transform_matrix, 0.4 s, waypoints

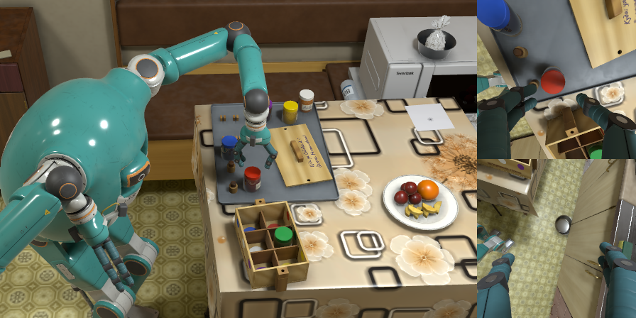R 286 -377 1083, 39 -1 -92, 62 -73 28, 126, tips 0 -75 146, 12 74 147, -12 74 147. L 425 236 875, 3 0 -100, 100 7 3, 60, tips 0 39 145, 12 -38 147, -12 -38 147. Base. Camera 770 -1122 2241, -20 69 -70, 95 31 3
right matrix: 0.676 0.623 0.393 0.286 0.682 -0.731 -0.014 -0.377 0.279 0.277 -0.919 1.083; gripper: 0.126; thumb: 0.000 -0.075 0.146; index: 0.012 0.074 0.147; middle: -0.012 0.074 0.147
left matrix: -0.073 0.997 0.033 0.425 0.997 0.073 0.003 0.236 0.001 0.033 -0.999 0.875; gripper: 0.060; thumb: 0.000 0.039 0.145; index: 0.012 -0.038 0.147; middle: -0.012 -0.038 0.147
base: 0.000 0.000 0.000

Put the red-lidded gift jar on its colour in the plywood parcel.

right matrix: 0.676 0.623 0.393 0.286 0.682 -0.731 -0.015 -0.377 0.278 0.278 -0.920 1.083
left matrix: -0.139 0.990 0.035 0.420 0.990 0.139 0.005 0.244 0.000 0.035 -0.999 0.850; gripper: 0.061; thumb: 0.000 0.040 0.146; middle: -0.012 -0.039 0.147
